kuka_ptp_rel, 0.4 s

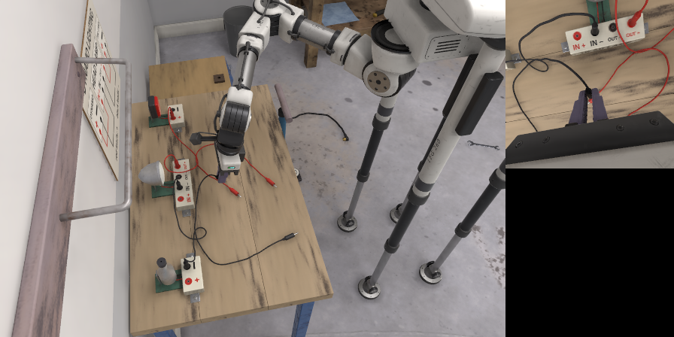R joints 50 97 -95 121 80 -78 72, 699 74 91, 23 0 -97, 2 -100 1, 10. Torso joints 618. Camera 717 757 992, -9 -61 -79, -98 18 -2

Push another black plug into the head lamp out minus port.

PTP_REL {A1 8.56, A2 -3.08, A3 -5.10, A4 2.84, A5 -30.77, A6 10.96, A7 5.68}
GRIP(0.0)
SET_torso({t1 -3.1})
